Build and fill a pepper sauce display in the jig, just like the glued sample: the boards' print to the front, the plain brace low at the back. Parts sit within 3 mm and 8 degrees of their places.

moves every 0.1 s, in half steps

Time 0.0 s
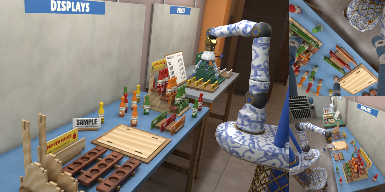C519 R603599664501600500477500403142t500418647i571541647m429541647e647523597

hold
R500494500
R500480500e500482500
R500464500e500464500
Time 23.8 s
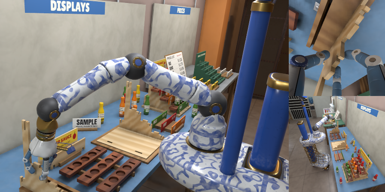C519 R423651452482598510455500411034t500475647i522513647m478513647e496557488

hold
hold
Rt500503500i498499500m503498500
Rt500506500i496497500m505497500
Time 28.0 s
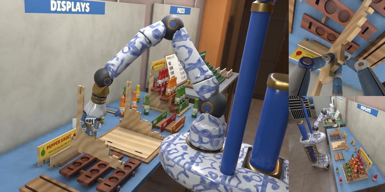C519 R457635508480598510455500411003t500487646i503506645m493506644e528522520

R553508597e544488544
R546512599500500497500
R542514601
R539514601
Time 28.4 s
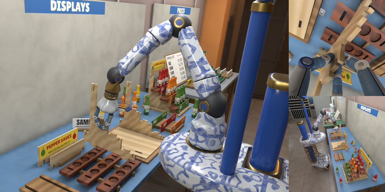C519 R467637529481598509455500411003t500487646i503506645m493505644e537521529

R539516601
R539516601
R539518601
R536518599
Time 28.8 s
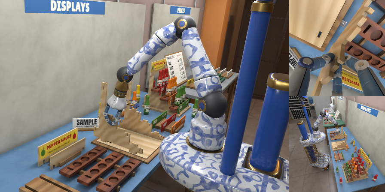C519 R475641550481598509455500411003t500487646i503506645m493505644e543522538

R532516588
R526516570
R518516545
R508516525
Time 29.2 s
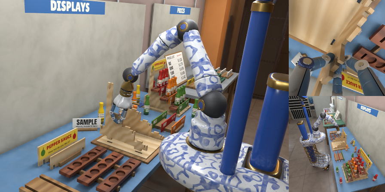C519 R479645563481598509455500411003t500487646i503506645m493505644e547526546

hold
hold
hold
hold
R500500500
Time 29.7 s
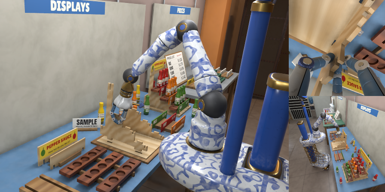C519 R479646563481598509455500411003t500487646i503506645m493505644e547526546

hold
R500502500
hold
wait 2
R500502500501496498500
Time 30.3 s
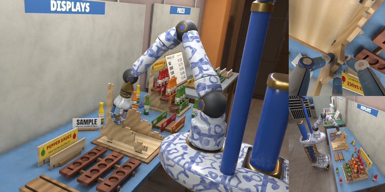C519 R479646563481598509455500411003t500487646i503506645m493505644e547527547

R498508499504494495500
R500512497504494495500
R501514498
R501514498
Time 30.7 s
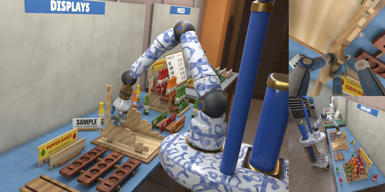C519 R479649563483598510458503409003t500487646i503506645m493505644e544528547

R500514500
R500520500
R500522500
R500514500
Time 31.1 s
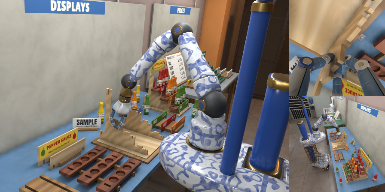C519 R479653563483598510458503409003t500487646i503506645m493506643e542530547

hold
R500504500
hold
R500506500t500521488i478484481m520487485
Rt500508497i492494495m507495496
Rt500499500i501500500m499500500
Rt500499500i501501500m499501500
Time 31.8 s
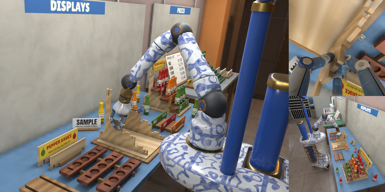C519 R479653563483598511458503409005t500486647i504506646m492506644e542530547

Rt500498500i502501500m499501500
R500500500t500499499m499501499
Rt500495499i506502499m495502500
Rt500491499i515506500m491504501
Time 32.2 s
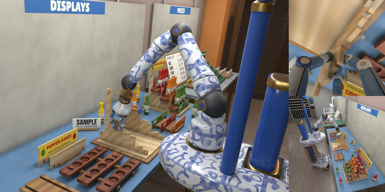C519 R479654563483598511458503409011t500483646i506508646m490508644e541530547

Rt500493500i515505500m492503502
Rt500497500i510503501m494503502
hold
Rm498501501
